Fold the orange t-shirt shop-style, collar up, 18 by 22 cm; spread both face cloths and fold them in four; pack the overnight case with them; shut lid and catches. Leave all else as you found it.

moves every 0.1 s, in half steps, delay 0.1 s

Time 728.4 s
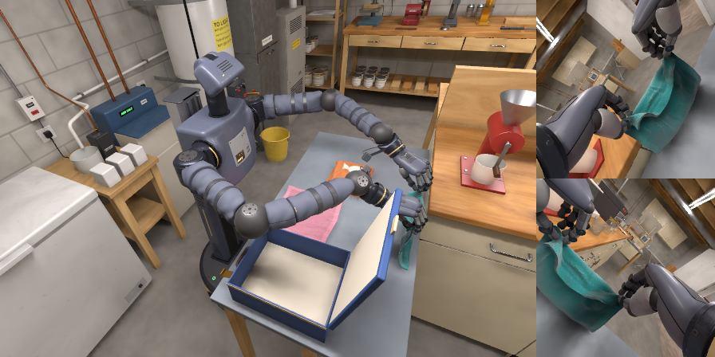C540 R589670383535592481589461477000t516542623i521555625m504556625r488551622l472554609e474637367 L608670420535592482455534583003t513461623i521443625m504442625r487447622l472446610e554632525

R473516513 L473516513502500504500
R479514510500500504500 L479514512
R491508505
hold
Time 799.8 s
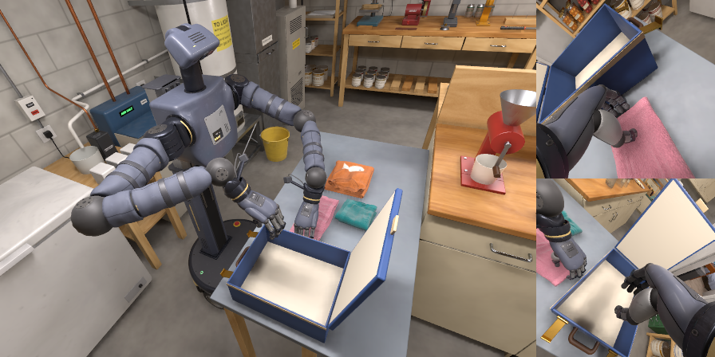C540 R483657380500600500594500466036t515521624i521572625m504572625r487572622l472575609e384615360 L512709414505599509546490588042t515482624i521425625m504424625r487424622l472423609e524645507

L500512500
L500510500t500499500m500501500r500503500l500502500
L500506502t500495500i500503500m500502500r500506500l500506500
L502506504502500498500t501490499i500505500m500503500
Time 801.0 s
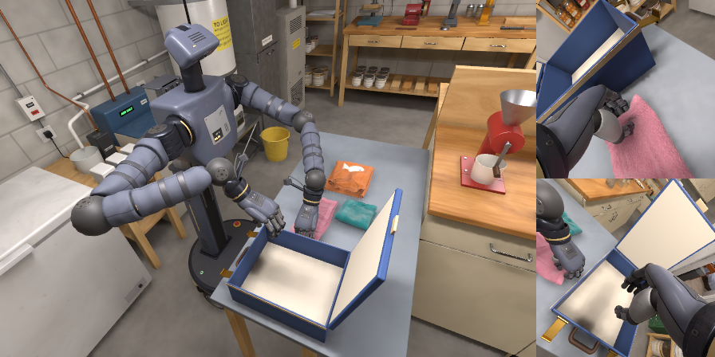C540 R483657380500600500594500466036t515521624i521572625m504572625r487572622l472575609e384615360 L512712414506599511546488588020t515468623i521434624m504432624r487434622l473432609e523646507

L502504504r500503500
L502504504502500500500t501496499i500504499m500503500l500503500
L502504504i500503500r500502500
L502504504502500500500
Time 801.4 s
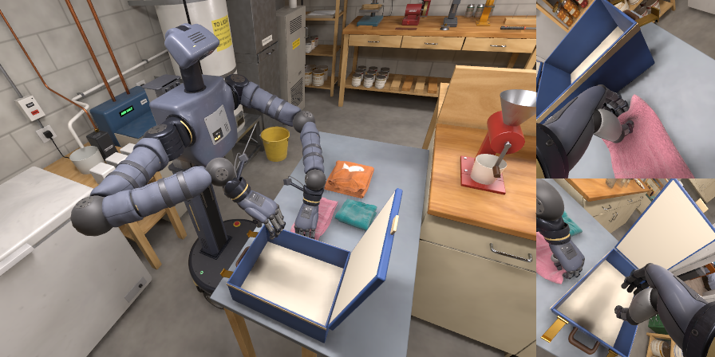C540 R483657380500600500594500466036t515521624i521572625m504572625r487572622l472575609e384615360 L513712415506599512546486588015t515465622i521437624m504435624r487437622l472435609e523646507

L503504506t500496500i500503500m500501500l500501500
L503504506504500498500m500502500r500502500l500501500
L505504506i500504500l500502500
Lt500496499i500505499m500503500r500502500l500502500
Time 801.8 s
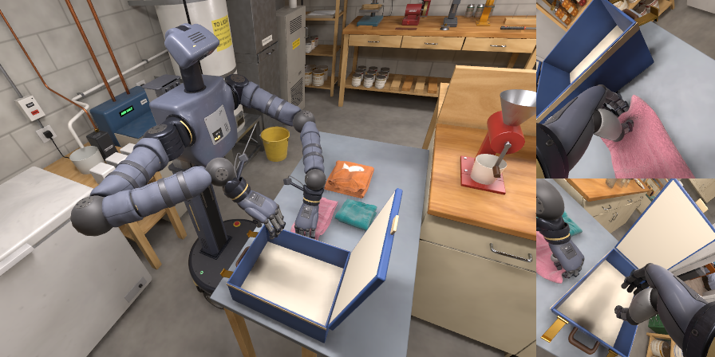C540 R483657380500600500594500466036t515521624i521572625m504572625r487572622l472575609e384615360 L513712415507599513546485587012t516464622i521437625m504436625r487439622l472437609e524645506

L505506506t500495499r500502500l500502500
L503506506502498500500i499505499m500503500r500502500l500502500
L503506506
L505506506504500498500t500495499i500505499m500503499r500502500l500502500
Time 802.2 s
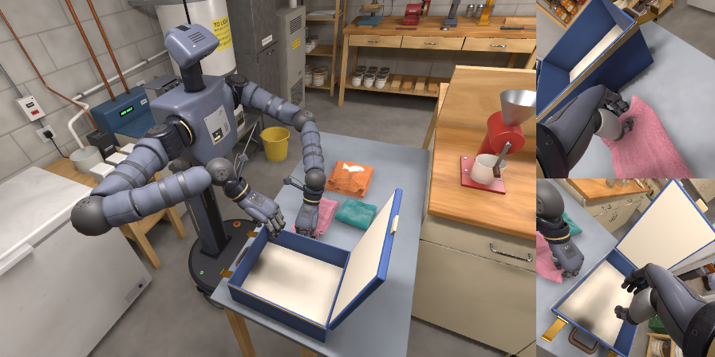C540 R483657380500600500594500466036t515521624i521572625m504572625r487572622l472575609e384615360 L513712416507599514545484588010t516463623i521438625m504438625r487441622l472440609e524645506

L505506506i500506499
Lt500494498m500503499r500502500
Ll500501500
Li500506498m500503499
Lr500501500
hold
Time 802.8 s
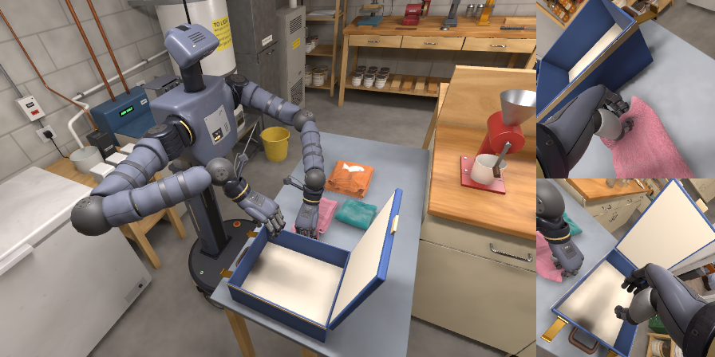C540 R483657380500600500594500466036t515521624i521572625m504572625r487572622l472575609e384615360 L513712416508599515546483587008t516463623i521440625m504440625r487444622l472442609e524645506

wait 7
L502502504
L502498504
L502494504
L502490504498500502500
L502488504
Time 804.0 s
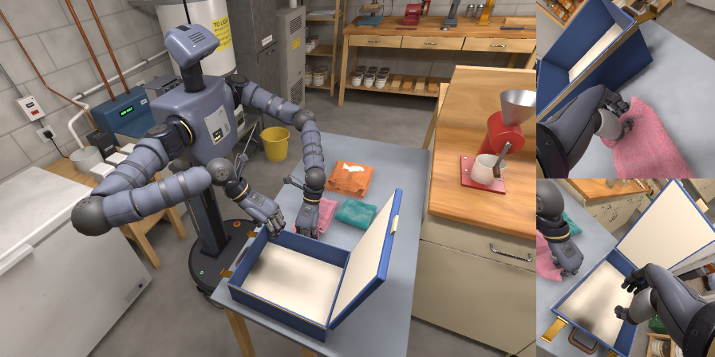C540 R483658380500600500594500466036t515521624i521572625m504572625r487572622l472575609e384615360 L514711417508598515546483587008t516463623i521440625m504440625r487444622l472442609e524644507

L500486504
L502484504498500500500e507488505
L502482504e507488509
R500500500 L505480507496500502500e510490517
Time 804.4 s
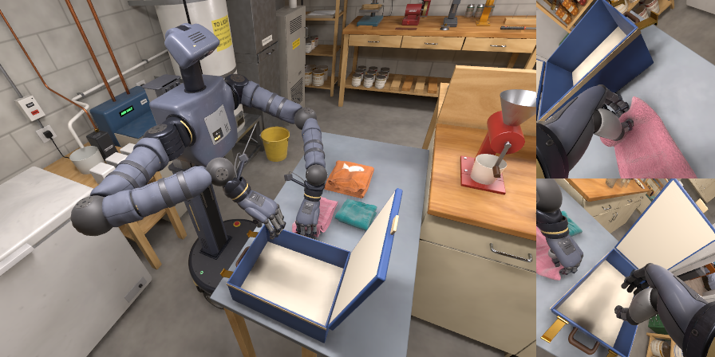C540 R483657380500600500594500467036t515521624i521572625m504572625r487572622l472575609e384615360 L514708417507599514546484588008t516463623i521440625m504440625r487444622l472442609e525643508

L508476513493500505500
L510472515491500505500
L508472515493500505500
L508472515493500505500
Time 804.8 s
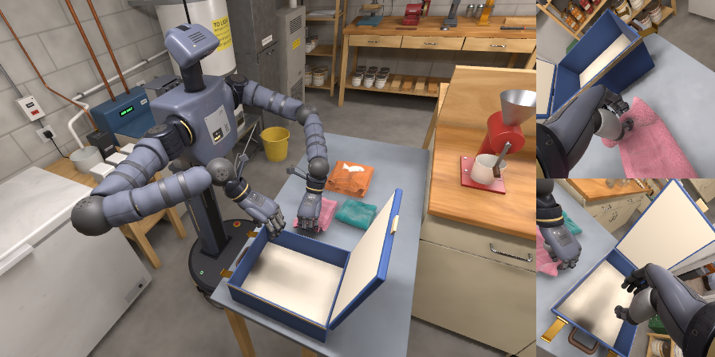C540 R483657380500600500594500466036t515521624i521572625m504572625r487572622l472575609e384615360 L516702420504600508546491588008t516463623i521440625m504440625r487444622l472442609e528641515

L510470517493500505500
L510472519493502505500
L510474519493502505500
L510480521491500505500
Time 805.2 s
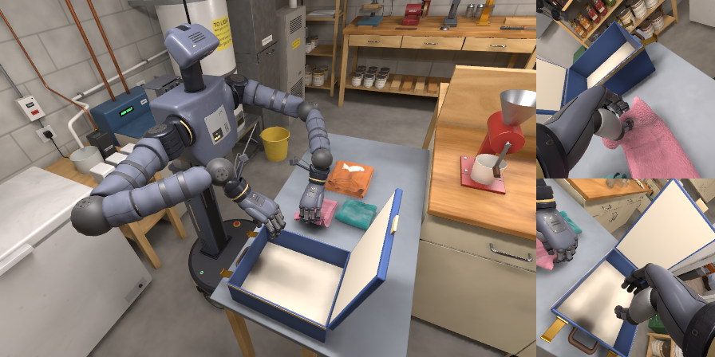C540 R483657380500600500594500466036t515521624i521572625m504572625r487572622l472575609e384615360 L518696423501600503547497588007t516462623i521440625m504440625r487444622l472442609e530641520

L513484523489500505500
L513486525489500505500
L515488526489500507500
L515488526489500507500
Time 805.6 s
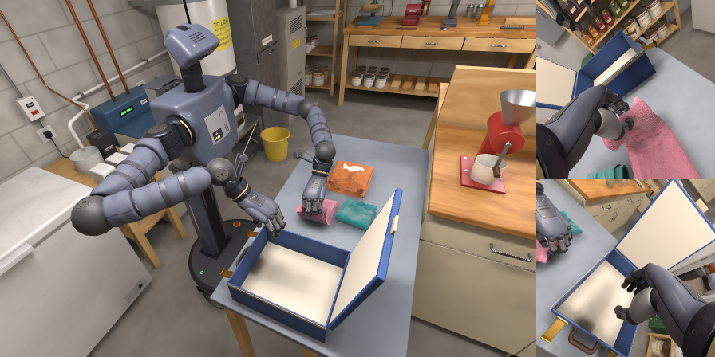C540 R483657380500600500594500466036t515521624i521572625m504572625r487572622l472575609e384615360 L520693428497600495547506588007t516462623i521440625m504440625r487444622l472442609e532642528

L515490526491500505500
L515492526491500505500e502504538
L515492526489500505500e500506538
L515496526489500505500e496514537
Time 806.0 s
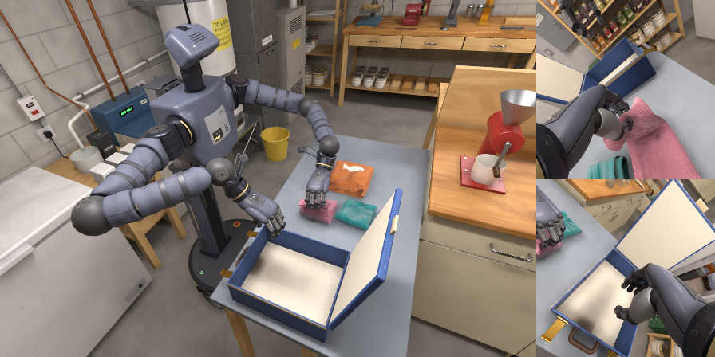C540 R483657380500600500594500466036t515521624i521572625m504572625r487572622l472575609e384615360 L523691433493599487546515587007t516462622i521440625m504440625r487444622l472442609e532644537

L515502526491502507500e494514535
L515506526491502507500
L515508526491500505500
L513508525491500505500
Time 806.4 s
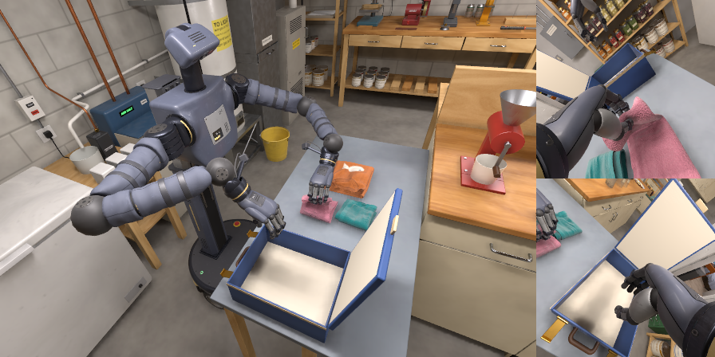C540 R483657380500600500594500466036t515521624i521572625m504572625r487572622l472575609e384615360 L526691439489597479546523586007t516462622i521440625m504440625r487444622l472442609e531647544

L513508527491500505500
L515510524491500505500
L515512524491500505500
L510516521491500505500
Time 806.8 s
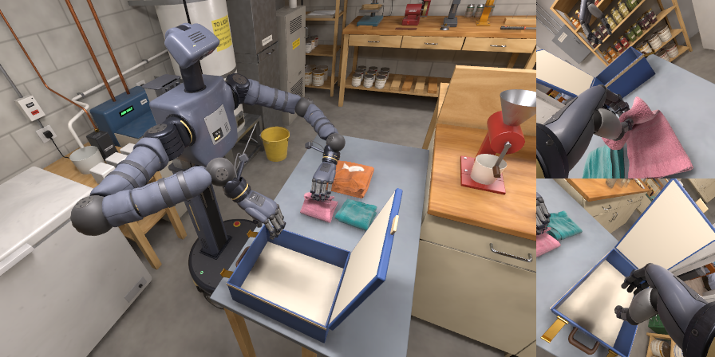C540 R483657380500600500594500466036t515521624i521572625m504572625r487572622l472575609e384615360 L529693444485595472545531584006t516462622i521440625m504441624r487444622l472442609e529651551

L510520519493500505500
L508522515
L508524513496502502500
L508524513494500503500
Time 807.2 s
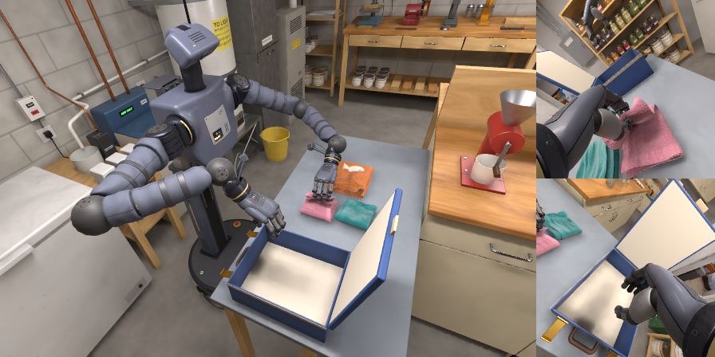C540 R483657380500600500594500466036t515521624i521572625m504572625r487572622l472575609e384615360 L531697447483593468544536582006t516462622i521440625m504441624r487444622l472442609e526655554

L508524513494500503500
L508524515494500503500
L508522513494500503500
L508524513494500503500
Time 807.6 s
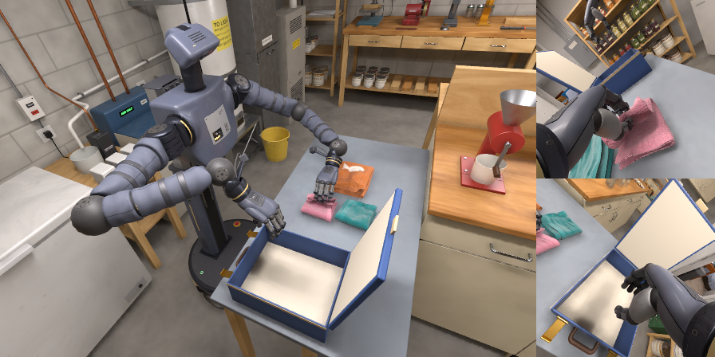C540 R483657380500600500594500466036t515521624i521572625m504572625r487572622l472575609e384615360 L533702450481591464544541580006t516462622i521440625m504441624r487444622l472442609e524658556

L508522513496500502500
L503514508498500502500e498504502
Le502498502
L500500500
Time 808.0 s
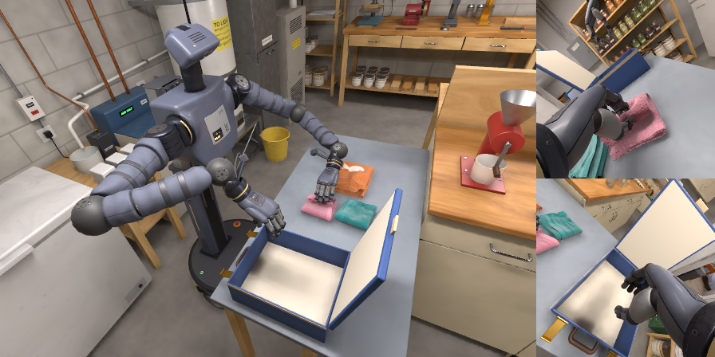C540 R483657380500600500594500466036t515521624i521572625m504572625r487572622l472575609e384615360 L534706452479590462543544579006t516462622i521440625m504441624r487444622l472442609e522661557

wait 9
Lt502485495i499510497m500503499
Lt503473487i499517493m501507497
Lt504469483i499520491m501509496l500501500
L500498500t504471484i499520492r500501500
